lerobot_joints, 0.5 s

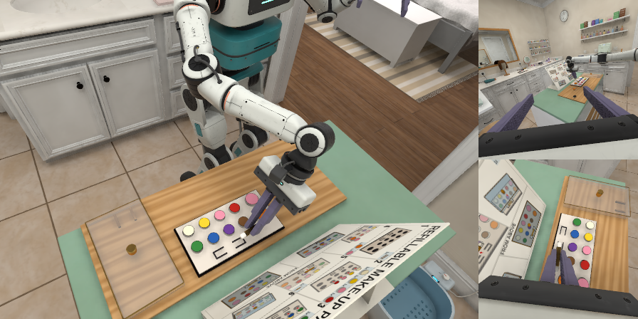R joints 79 35 -68 47 -132 101 102, 597 -488 80, -4 -43 -90, -99 11 0, 11. L joints 5 50 38 125 -62 76 -29, 393 249 338, 49 -85 -19, -87 -49 -2, 128. Torso joints 365. Base. Camera 765 -779 706, -41 50 -76, 68 72 10
{"right_j1.pos": 78.5, "right_j2.pos": 35.4, "right_j3.pos": -67.7, "right_j4.pos": 47.0, "right_j5.pos": -132.5, "right_j6.pos": 100.7, "right_j7.pos": 101.8, "right_grip.pos": 8, "left_j1.pos": 4.5, "left_j2.pos": 50.0, "left_j3.pos": 37.6, "left_j4.pos": 124.9, "left_j5.pos": -62.1, "left_j6.pos": 76.2, "left_j7.pos": -29.0, "left_grip.pos": 100, "t1.pos": 364.9, "forward.pos": 0.0, "left.pos": 0.0, "turn_left.pos": 0.0}

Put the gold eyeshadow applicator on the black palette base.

{"right_j1.pos": 77.6, "right_j2.pos": 36.9, "right_j3.pos": -67.9, "right_j4.pos": 37.9, "right_j5.pos": -132.9, "right_j6.pos": 95.0, "right_j7.pos": 98.5, "right_grip.pos": 0, "left_j1.pos": 4.5, "left_j2.pos": 50.1, "left_j3.pos": 37.7, "left_j4.pos": 124.9, "left_j5.pos": -62.1, "left_j6.pos": 76.2, "left_j7.pos": -29.0, "left_grip.pos": 100, "t1.pos": 365.0, "forward.pos": 0.0, "left.pos": 0.0, "turn_left.pos": 0.0}
